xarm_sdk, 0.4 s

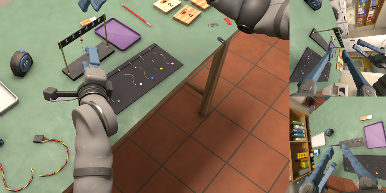R 731 -92 231, 45 39 -80, -3 -89 -45, 31. L 644 7 156, 74 -62 -26, -2 -41 91, 30. Camera 176 349 748, 38 -46 -80, -77 -64 1
right.set_servo_cartesian([730.7, -91.5, 231.1, -150.4, -22.9, -14.3])
right.set_gripper_position(210)
left.set_servo_cartesian([643.5, 7.2, 155.9, 106.0, -18.2, 45.1])
left.set_gripper_position(206)

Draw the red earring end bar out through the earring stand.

finish()
